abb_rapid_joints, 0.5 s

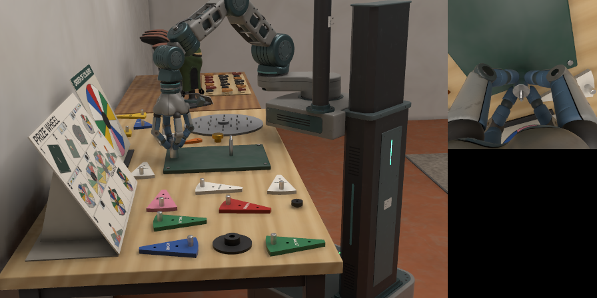R joints -37 -51 41 87 0 52 18, 201 552 62, 0 1 -100, 32 95 1, 20, tips 0 -20 156, 18 0 157, 0 18 156, -21 0 157. Torso joints 587. Base. Camera -1087 1562 552, 69 -66 -30, -69 -72 -3
MoveAbsJ [-37.5,-51.4,41.3,86.5,0.1,51.7,17.7], vmax, fine, tool0;
g_MoveTo 19.9;
Set_thumb [0.0,-20.4,156.4];
Set_index [18.1,0.0,156.5];
Set_middle [0.0,18.5,156.4];
Set_ring [-20.8,0.0,156.9];
Set_torso [586.7];
Set_base [0.0,0.0,0.0];

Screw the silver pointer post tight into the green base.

MoveAbsJ [-40.9,-47.1,39.6,89.4,0.2,50.9,82.4], vmax, fine, tool0;
g_MoveTo 5.2;
Set_thumb [0.0,-7.0,149.8];
Set_index [-2.7,2.0,144.7];
Set_middle [0.0,-2.3,145.0];
Set_ring [1.3,2.0,144.8];
Set_base [0.1,0.0,0.0];
